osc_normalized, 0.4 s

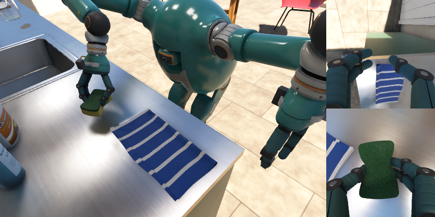R 546 73 60, 44 25 -86, 49 -87 0, 35, tips 0 -28 144, 12 24 145, -12 24 145. L 419 578 148, 16 0 -99, 99 -4 16, 30, tips 0 24 146, 12 -23 147, -12 -23 146. Camera 719 614 497, -47 -55 -69, -73 68 -4

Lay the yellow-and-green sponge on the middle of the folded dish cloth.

[0.002, 0.004, 0.010, 0.000, 0.000, 0.000, 0.61, 0.000, -0.044, 0.018, 0.000, 0.030, 0.015, 0.000, 0.032, 0.015, 0.000, 0.000, 0.000, 0.000, 0.000, 0.000, 0.52, 0.000, 0.000, 0.000, 0.000, 0.000, 0.000, 0.000, 0.000, 0.000]
